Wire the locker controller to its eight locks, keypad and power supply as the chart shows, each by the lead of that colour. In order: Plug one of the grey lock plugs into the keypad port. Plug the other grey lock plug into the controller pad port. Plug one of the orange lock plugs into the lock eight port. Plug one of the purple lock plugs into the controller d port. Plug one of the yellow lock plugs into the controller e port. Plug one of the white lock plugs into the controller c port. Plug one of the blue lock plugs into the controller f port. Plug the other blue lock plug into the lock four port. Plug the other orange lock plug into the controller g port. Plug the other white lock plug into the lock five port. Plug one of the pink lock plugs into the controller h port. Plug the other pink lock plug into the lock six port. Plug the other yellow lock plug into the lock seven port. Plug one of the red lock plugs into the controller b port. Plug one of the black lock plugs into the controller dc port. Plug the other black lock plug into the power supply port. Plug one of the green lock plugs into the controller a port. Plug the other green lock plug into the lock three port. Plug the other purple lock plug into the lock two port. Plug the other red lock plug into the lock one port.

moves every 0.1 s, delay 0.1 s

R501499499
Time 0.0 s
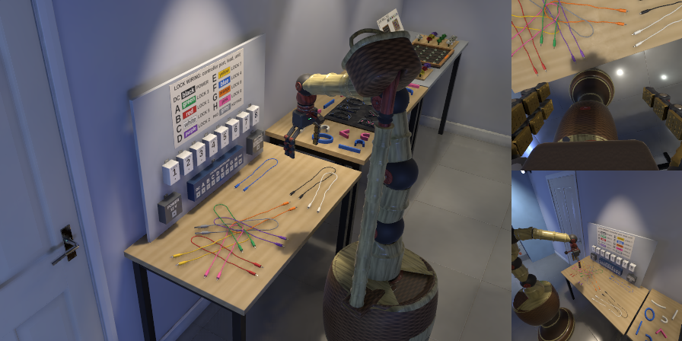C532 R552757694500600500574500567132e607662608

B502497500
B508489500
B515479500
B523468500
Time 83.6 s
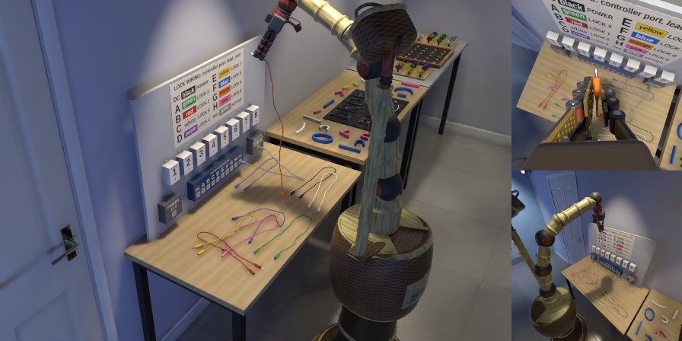C532 R511681752457590507517501599011e607662678

R517516525500503498500
R517517525500503498500
R517517525500502497500
R516517523500502498500
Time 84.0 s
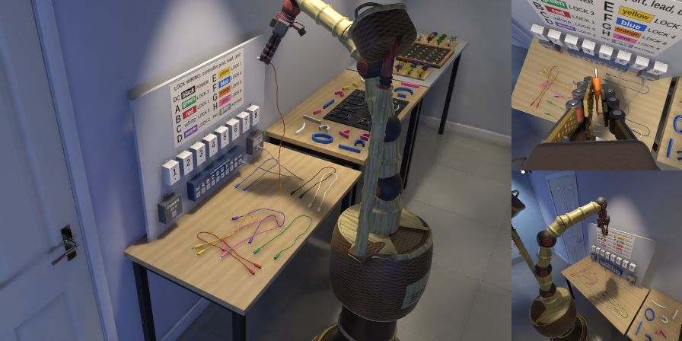C532 R517689763460591508521501598011e607663681

R511518514
R505519504
R502519499
R501519498
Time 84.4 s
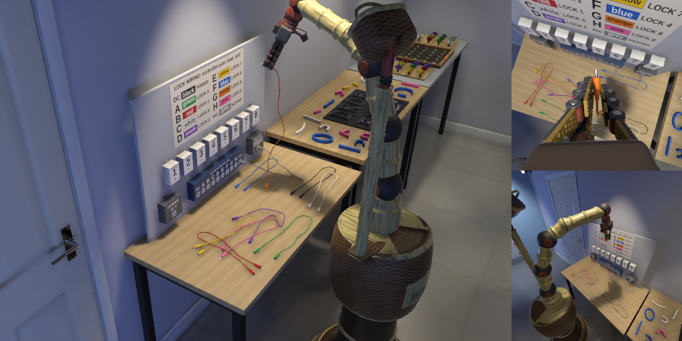C532 R519697766460591509522500598011e609663680

R501520499
R502522500
R502525500
R503531501500501499500
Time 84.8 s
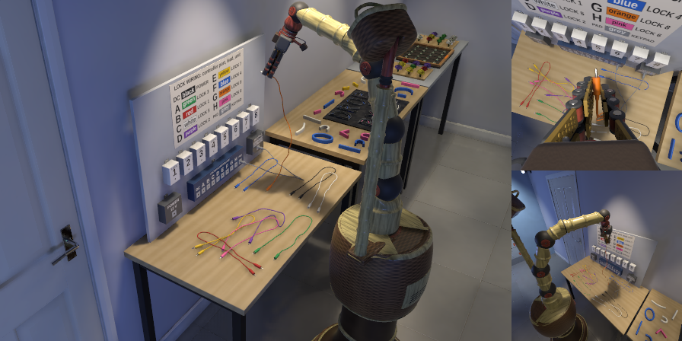C532 R519707766460591509522500598011e610662679

R504542507500502498500
R505552514500503498500
R507557523499504497500
R510554530499506496500
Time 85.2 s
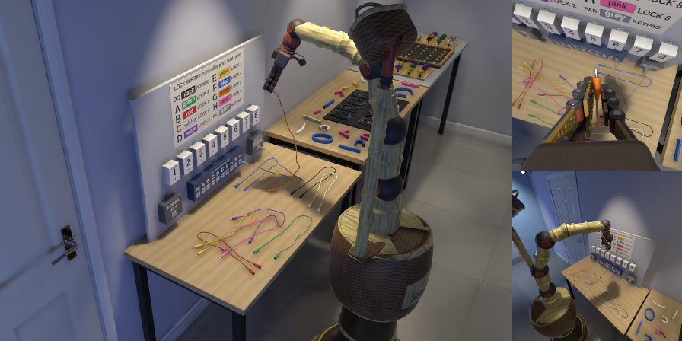C532 R521728772464593509526500597011e609664681

R512550536498508494500
R513546541498509493500
R513544544498509493500
R511545544498509493500
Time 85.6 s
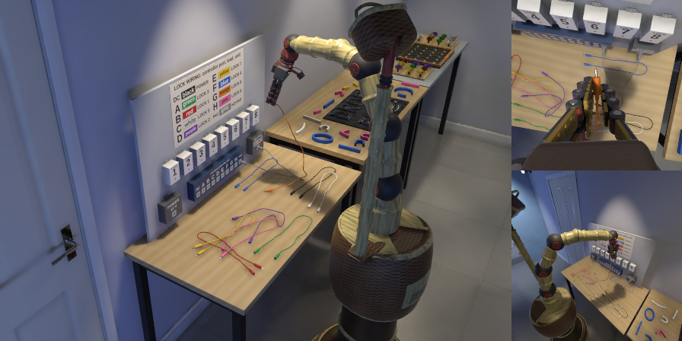C532 R525749789474596509537501593011e601671695

R509545543498508493500
R506546542498507493500
R503548541498506493500
R501549540498505493500
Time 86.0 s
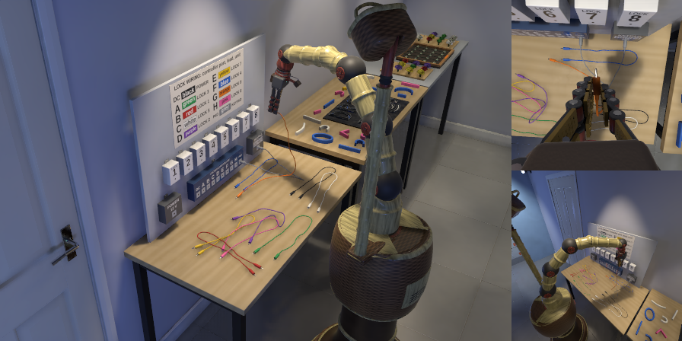C532 R527770807485599507546501589011e592683713

R499549540498505494500
R496546538498505495500
R488538534499504496500
R480528528
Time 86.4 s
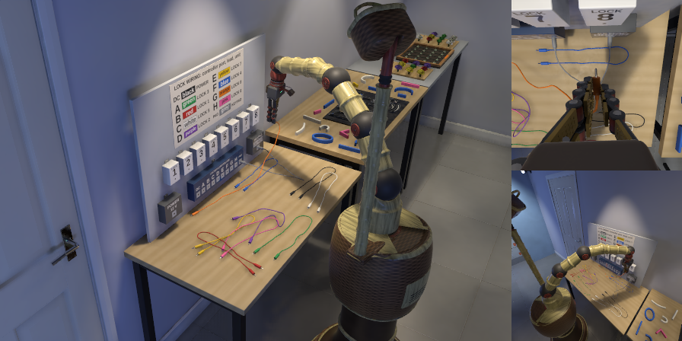C532 R525790823494600503552501586011e583702731

R477514519
R480504511501500500500
R489497504
hold
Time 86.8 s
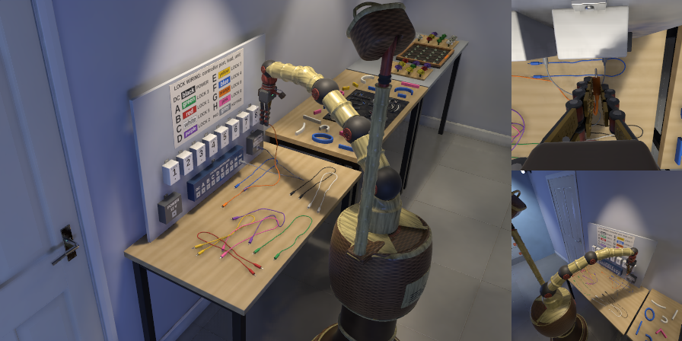C532 R517794830495600503552500585011e577714737

hold
R501498499
hold
hold
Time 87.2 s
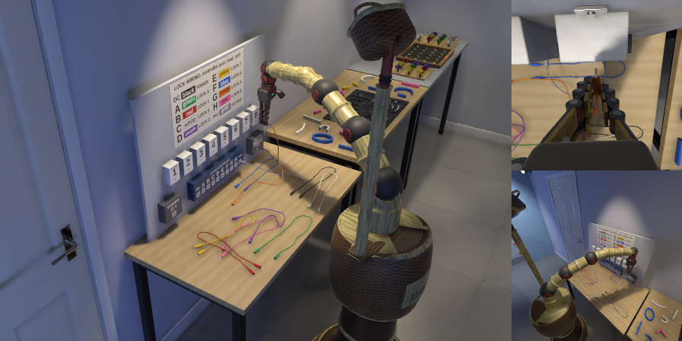C532 R517794830494600504552500585011e577714738

R500499498
hold
R498498499
R494498502
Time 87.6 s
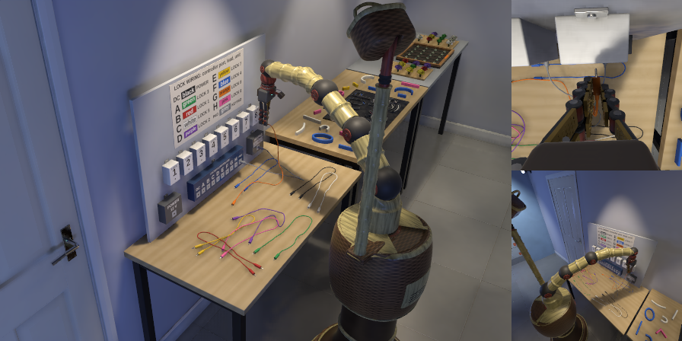C532 R516794830494600503552500585011e576715738

R491499503
R492499504
R494498503
R495497502
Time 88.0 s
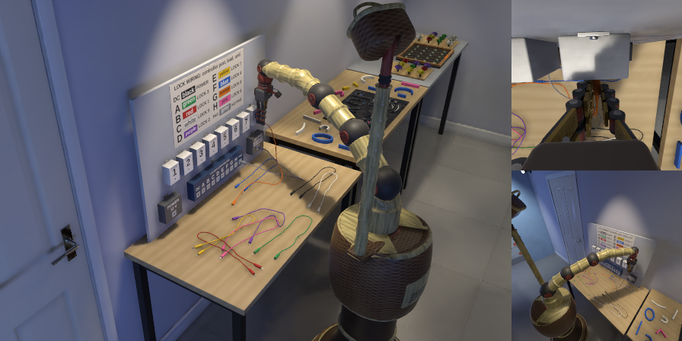C532 R513794832495600503552500585011e574721740

R494498502
R491498504
R491497504
R489497505
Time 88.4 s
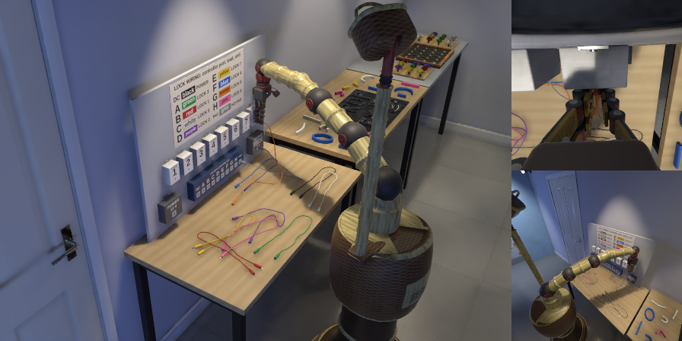C532 R511794833496600502552500585011e571728743

R491497504
hold
R493498503
R495498501
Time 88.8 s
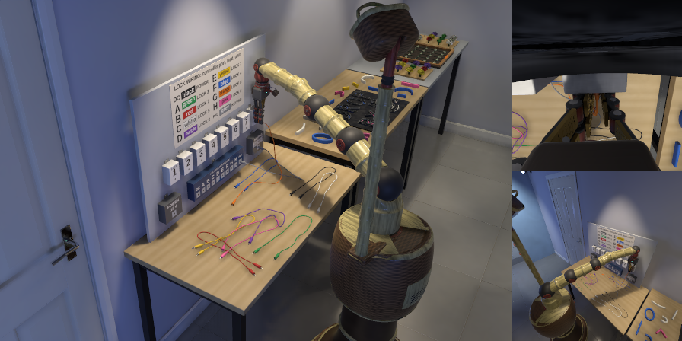C532 R511794833497600501552501586011e569735745

R497499500
hold
hold
hold
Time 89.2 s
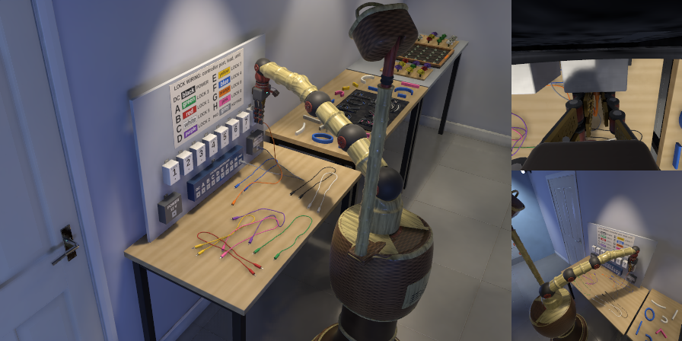C532 R511794833496600502552500586011e571730744

R498498499
R500498498502501502510
R500498498502501502508
R500498498
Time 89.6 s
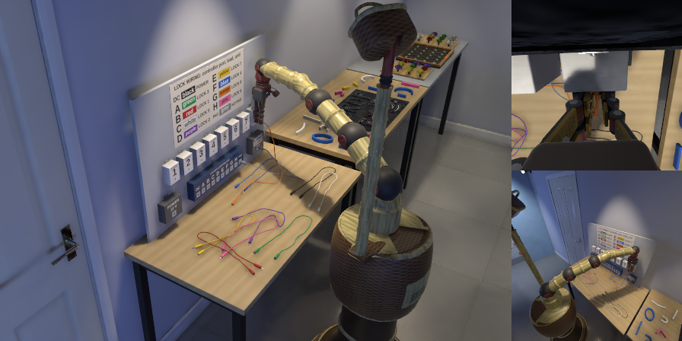C532 R511794833495600503552500585011e572726742

hold
hold
hold
R500498497500500500500
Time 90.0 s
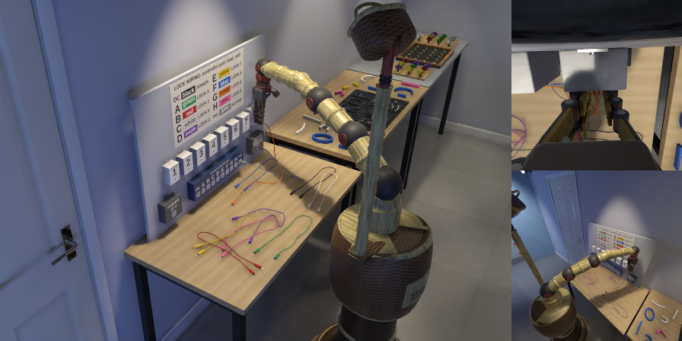C532 R511794833494600504552500585018e572725742

R502498496
R505498495
R506498495
hold
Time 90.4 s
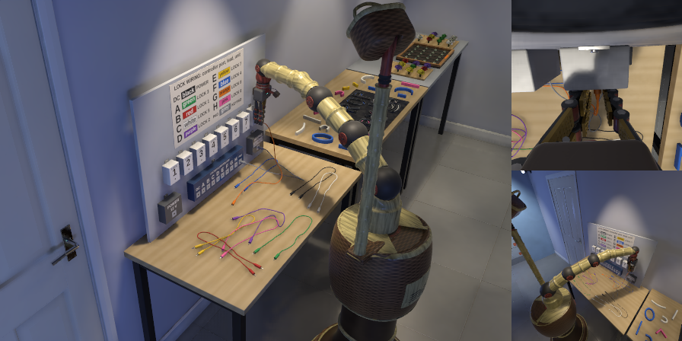C532 R512794832495600503552500585019e573722741

hold
R501499498500500500481
hold
hold
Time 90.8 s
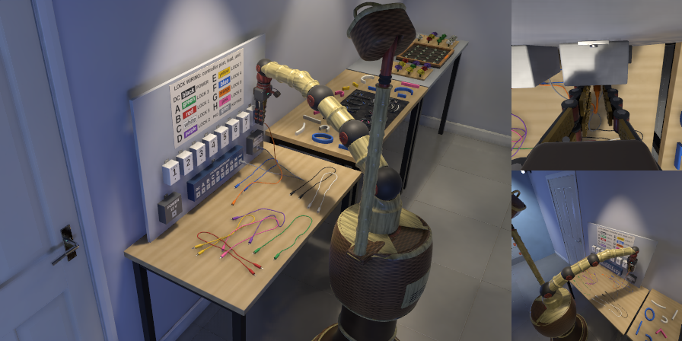C532 R512794832495600503552500585019e573722741

hold
hold
hold
hold
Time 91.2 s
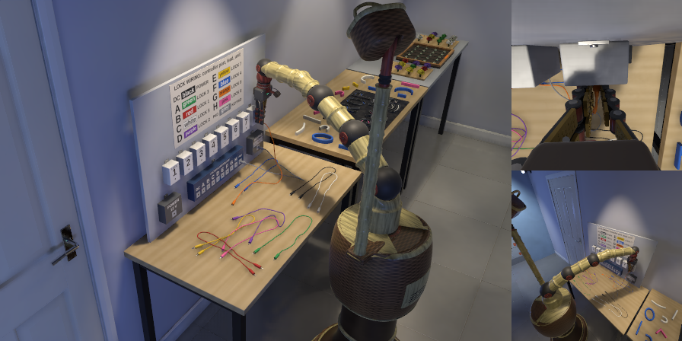C532 R512794832495600503552500585011e573722741

hold
hold
R499498499
R497498500
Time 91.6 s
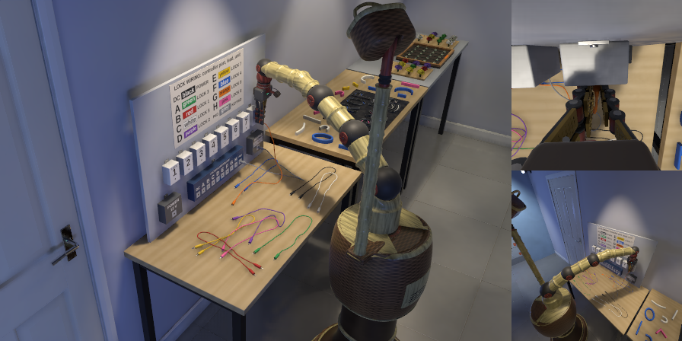C532 R512794832495600503552500585010e573722741

R495498502
R492497504501500501500
hold
hold
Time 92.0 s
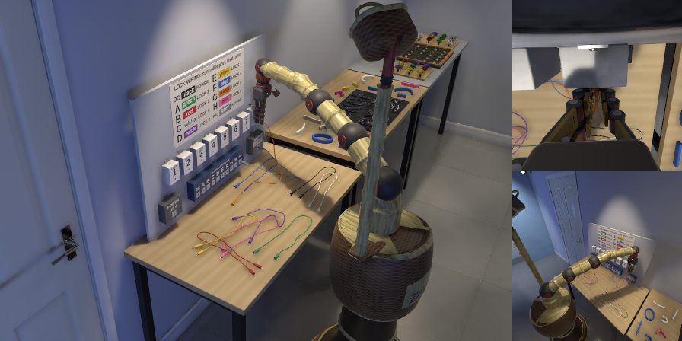C532 R512794833496600502552501585011e571729743

R496498501
R498498500
R499498499
hold
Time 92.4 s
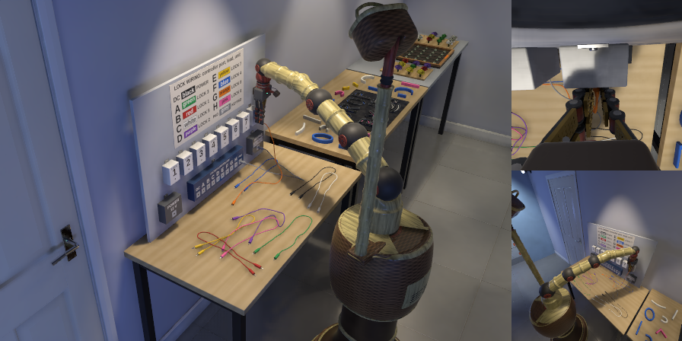C532 R512794833495600503552500585010e572726742

hold
R497497500
R496497500
R494497502
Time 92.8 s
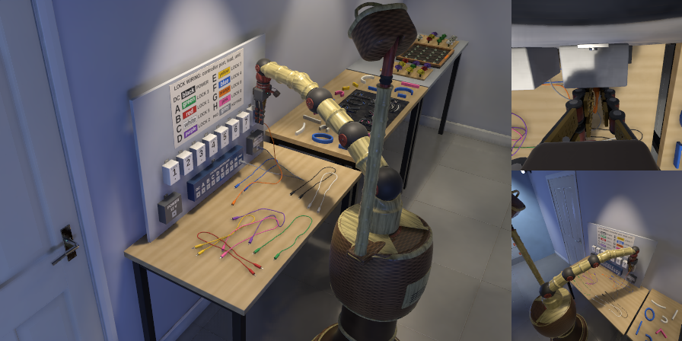C532 R512794833496600502552500585010e572726742

R491496503
R491496504
hold
R495497502
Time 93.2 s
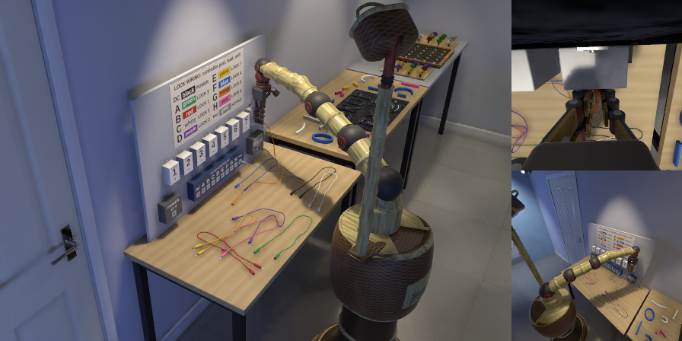C532 R512794833497600501552501586011e570732744

R497497500
R498497500
hold
hold
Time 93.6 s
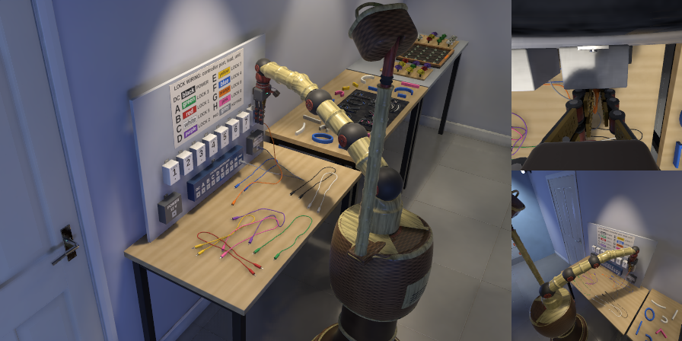C532 R512794833496600502552500585010e571727743

R497497500502500502514
hold
hold
hold
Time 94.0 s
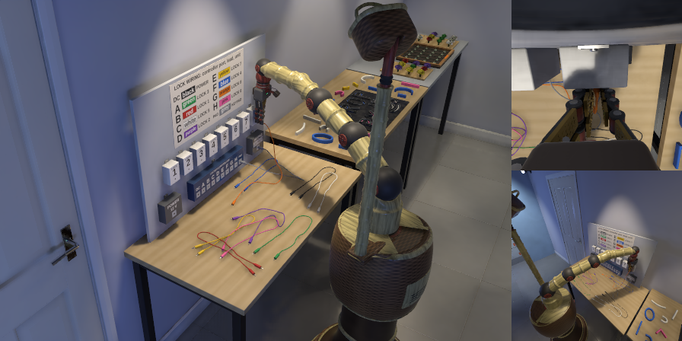C532 R511794833495600503552500586015e572726742

hold
hold
R501496496
R511485491
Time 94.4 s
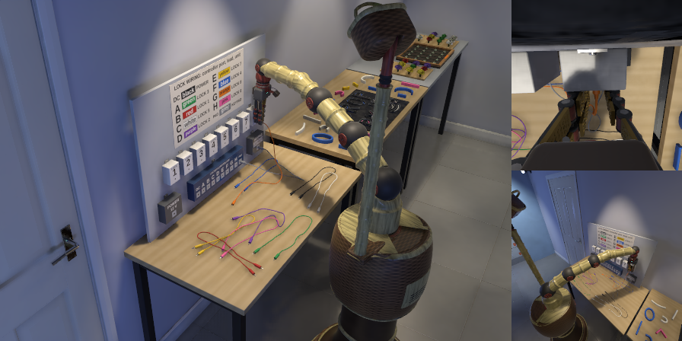C532 R511794833494600503552500585024e572724742

R522473483
R529472473500497501500
R530482465500493500500
R524492459500487500500
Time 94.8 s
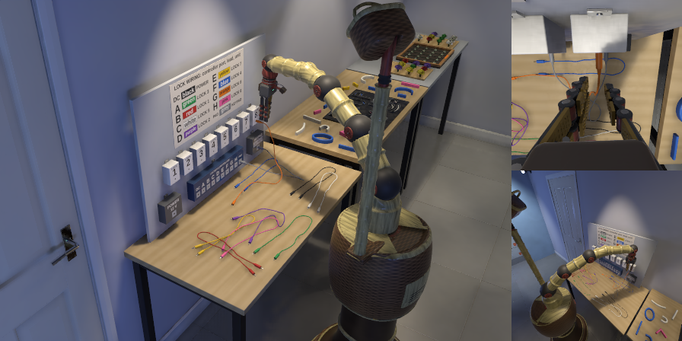C532 R521785823493600504548500588025e581703731

R513499450500478500500
R504504441499471500500
R501506436499468499500
R500506435500467500500
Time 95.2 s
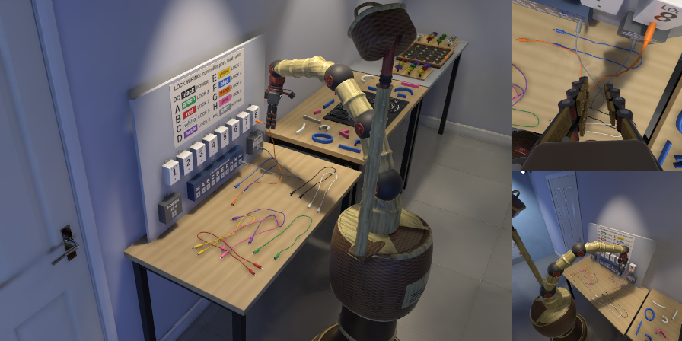C532 R525787797492600501506499600025e587688715

R498507436499466500500
R493511440499466500500
R481520448499467500500
R470528457499468500500
